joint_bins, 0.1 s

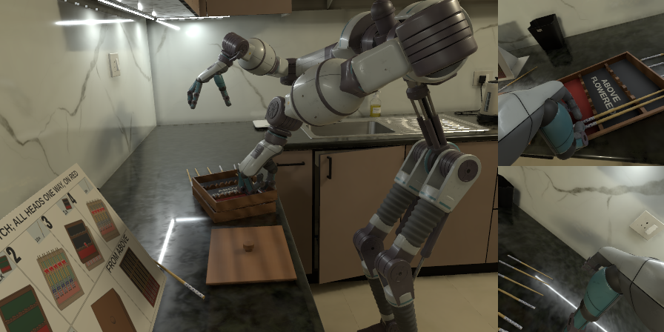R joints 74 65 -40 121 -124 82 -135, 676 -332 1066, 0 0 -100, 100 0 0, 119, tips 21 -14 152, 30 130 154, 6 130 154. L joints 120 61 -122 125 53 -56 97, 590 215 865, -21 -25 -94, -93 -25 27, 0, tips 25 -45 132, 27 -73 135, 9 -55 83. Torso joints 470. Base. Camera 814 1361 1284, -16 -95 -28, -98 18 -4

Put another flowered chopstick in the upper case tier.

128 128 128 128 128 128 128 255 128 128 128 128 128 128 128 128 128 128 128 128 128 128 128 128 14 129 129 129 128 128 128 128 128 129 128 128 128 128
